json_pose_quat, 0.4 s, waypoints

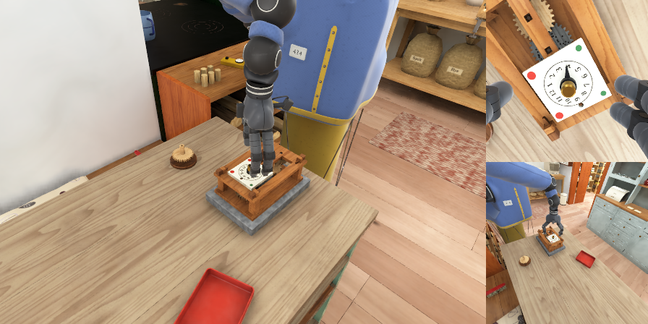R 643 31 175, 0 0 -100, 75 66 0, 101, tips 0 -66 177, 15 57 178, -15 57 178. Base. Camera 1211 290 687, -67 -34 -65, -48 87 4
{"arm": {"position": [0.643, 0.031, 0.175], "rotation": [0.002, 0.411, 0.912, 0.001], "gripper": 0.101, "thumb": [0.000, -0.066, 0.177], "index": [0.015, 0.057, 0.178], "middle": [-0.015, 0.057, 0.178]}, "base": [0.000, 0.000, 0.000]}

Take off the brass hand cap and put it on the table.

{"arm": {"position": [0.640, 0.034, 0.170], "rotation": [0.001, 0.424, 0.905, 0.003], "gripper": 0.070, "thumb": [0.000, -0.052, 0.177], "index": [0.015, 0.038, 0.165], "middle": [-0.015, 0.038, 0.165]}}
